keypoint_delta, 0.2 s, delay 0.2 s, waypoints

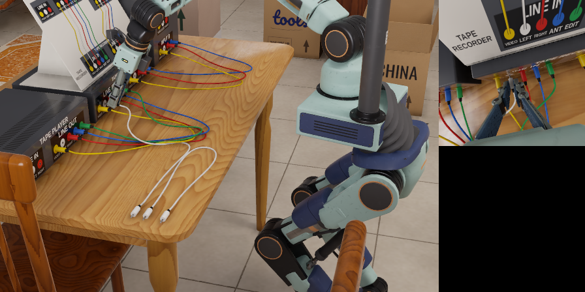R -301 759 1707, -40 91 12, 29 0 96, 11. Base. Camera 1571, -1 47 88, 100 1 0

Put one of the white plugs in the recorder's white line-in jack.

R486501506499498510493498490 B500500500
